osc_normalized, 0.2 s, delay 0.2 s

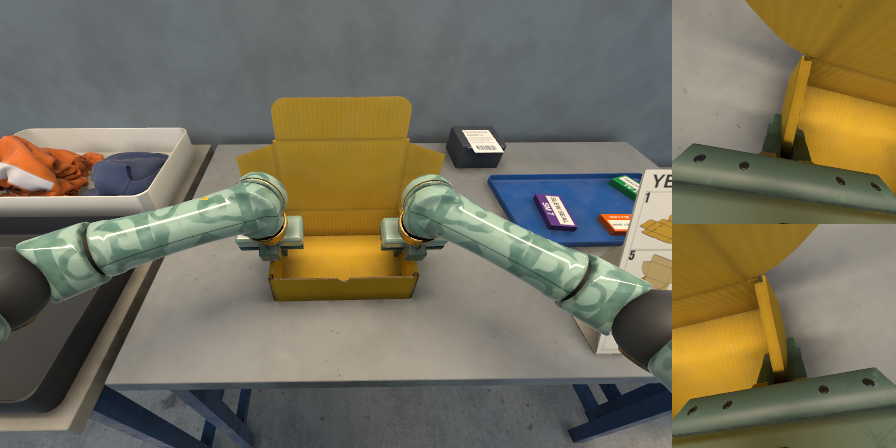R 549 -137 22, 37 1 -93, 3 -100 0, 9. L 542 113 33, 37 1 -93, 3 -100 0, 9. Base. Head 0 46. Camera 145 -1 517, 70 0 -72, 0 -100 0

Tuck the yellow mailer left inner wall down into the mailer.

[0.000, 0.000, 0.000, 0.000, 0.000, 0.000, 0.86, 0.000, 0.000, 0.000, 0.000, 0.000, 0.000, 0.92, 0.000, 0.000, 0.000, 0.000, 0.000]
